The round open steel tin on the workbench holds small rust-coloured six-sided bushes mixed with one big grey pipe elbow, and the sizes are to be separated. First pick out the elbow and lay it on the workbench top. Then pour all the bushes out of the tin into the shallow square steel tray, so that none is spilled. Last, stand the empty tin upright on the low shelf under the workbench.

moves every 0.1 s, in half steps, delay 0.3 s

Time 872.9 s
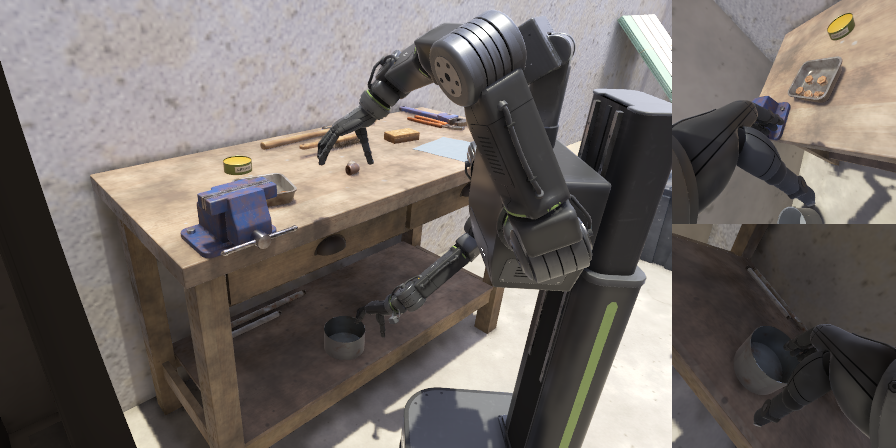C528 R534742537488599506418486555081t512490603i517586605m503589605r490587602l477585587e615654545 L507583482500600500600500491081t513510603i518411604m503410605r489410602l476412586e546523406

R531488477
R516494488
hold
hold
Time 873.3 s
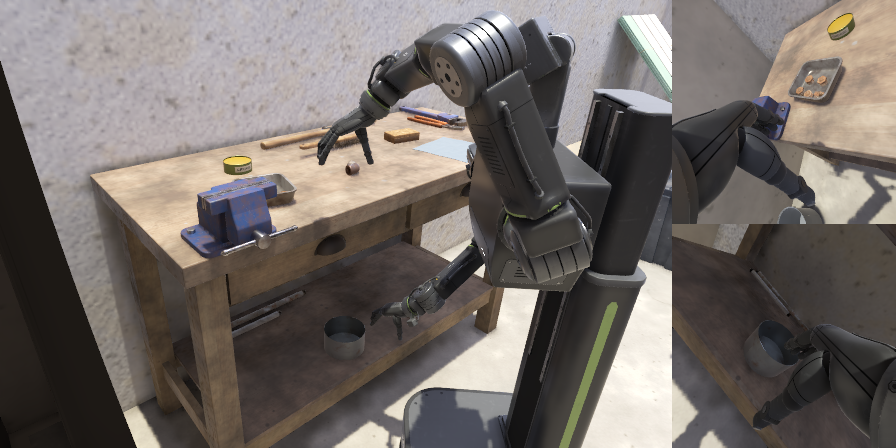C528 R544739531487599506418486555081t512490603i518589604m503590605r490590602l477585587e623652543 L507583482500600500600500491081t513510603i518411604m503410605r489410602l476412586e546523406

hold
hold
hold
hold
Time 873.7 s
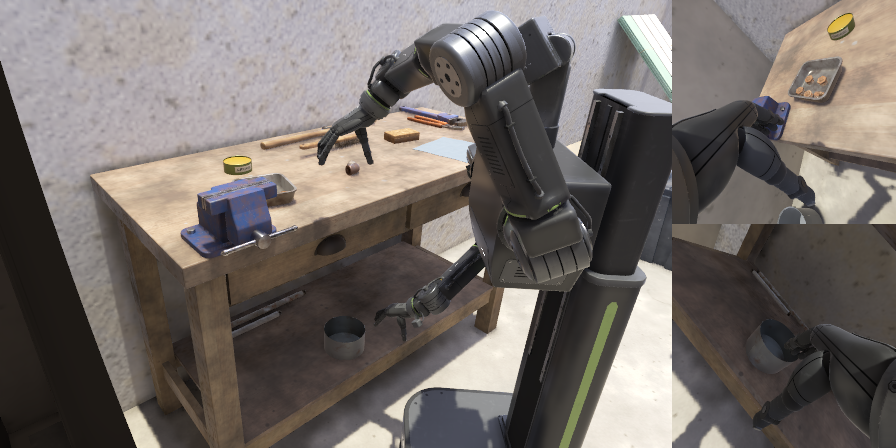C528 R545738530487599506418486555081t512490603i518589604m503590605r490590602l477585587e623652543 L507583482500600500600500491081t513510603i518411604m503410605r489410602l476412586e546523406

hold
hold
hold
hold
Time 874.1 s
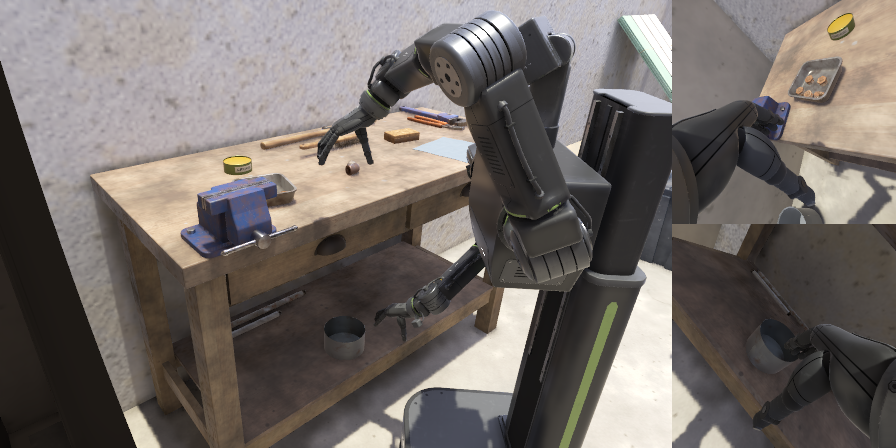C528 R545738530487599506418486555081t512489603i518589604m503590605r490590602l477586587e623652543 L507583482500600500600500491081t513510603i518411604m503410605r489410602l476412586e546523406

hold
hold
hold
hold
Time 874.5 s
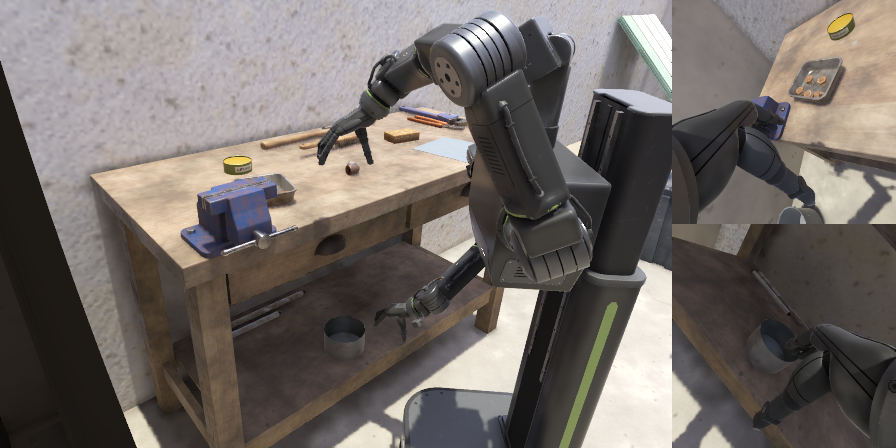C528 R545738530487599506418486555081t512489603i518589604m503590605r490590602l477586587e623652543 L507583482500600500600500491081t513510603i518411604m503410605r489410602l476412586e546523406

done
